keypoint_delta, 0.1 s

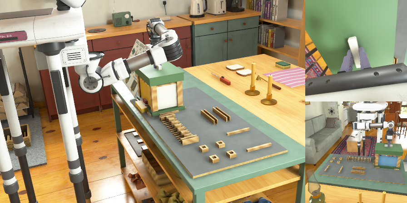R -13 563 1825, -1 100 0, 94 0 33, 17. Base. Camera 807, -3 39 92, 100 7 0

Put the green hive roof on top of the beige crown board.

R500506500509500503491500497 B500500500
